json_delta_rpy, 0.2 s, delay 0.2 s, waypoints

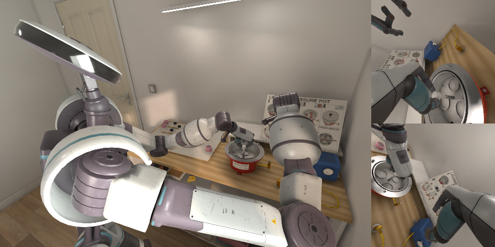R 847 -154 1136, 38 -27 -89, 58 81 0, 35, tips 21 20 153, 22 96 154, 8 54 93. L 784 65 972, 32 32 -89, -75 66 -3, 8, tips 23 -37 153, 24 -76 155, 9 -56 79. Base. Camera 76 -598 1640, 39 79 -46, 87 -49 -10

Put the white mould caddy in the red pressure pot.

{"right": {"position": {"x": -0.1, "y": 0.0, "z": 0.1}, "thumb": {"thumb_x": 0.4, "thumb_y": 0.6, "thumb_z": 0.0}, "index": {"index_x": -0.2, "index_y": 0.1, "index_z": 0.0}, "middle": {"middle_x": 0.0, "middle_y": -0.7, "middle_z": 0.2}}, "left": {"position": {"x": 0.1, "y": 0.0, "z": -11.3}, "rotation": {"roll": 0.0, "pitch": 0.0, "yaw": -0.5}, "grip": 0.00, "thumb": {"thumb_x": 2.7, "thumb_y": -20.9, "thumb_z": -6.8}, "index": {"index_x": 3.1, "index_y": 18.6, "index_z": -6.2}, "middle": {"middle_x": 0.0, "middle_y": -0.1, "middle_z": 0.1}}, "base": {"forward": -0.2, "left": -0.4, "turn_left": 0.0}}
